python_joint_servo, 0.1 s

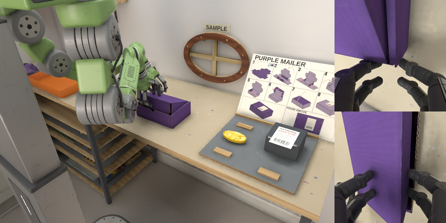R joints -35 -17 61 67 27 -115 -111, 489 28 108, 35 1 -94, -94 -2 -35, 54, tips 19 -34 146, 18 36 147, -18 36 147, -18 -34 146. L joints 1 24 16 60 60 -111 -53, 632 103 60, 15 -40 -90, 5 92 -40, 26, tips 18 21 147, 18 -21 146, -18 -21 147, -18 21 147. Torso joints 760. Base. Camera -288 -741 682, 65 56 -51, 63 -78 -7
right.servo_j([-0.611, -0.305, 1.071, 1.167, 0.465, -1.999, -1.929])
right.gripper.move(0.054)
right.move_thumb(0.019, -0.034, 0.146)
right.move_index(0.018, 0.036, 0.147)
right.move_middle(-0.018, 0.036, 0.147)
right.move_ring(-0.018, -0.034, 0.146)
left.servo_j([0.011, 0.421, 0.286, 1.044, 1.040, -1.929, -0.930])
left.gripper.move(0.026)
left.move_thumb(0.018, 0.021, 0.147)
left.move_index(0.018, -0.021, 0.146)
left.move_middle(-0.018, -0.021, 0.147)
left.move_ring(-0.018, 0.021, 0.147)
torso.move(0.760)
base.move(0.000, 0.000, 0.000)

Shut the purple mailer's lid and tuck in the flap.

right.servo_j([-0.607, -0.298, 1.068, 1.159, 0.468, -1.999, -1.931])
right.gripper.move(0.053)
right.move_index(0.018, 0.035, 0.147)
right.move_middle(-0.018, 0.034, 0.147)
right.move_ring(-0.018, -0.034, 0.147)
left.servo_j([0.011, 0.426, 0.284, 1.040, 1.039, -1.928, -0.932])
left.move_middle(-0.018, -0.020, 0.146)
left.move_ring(-0.018, 0.022, 0.147)
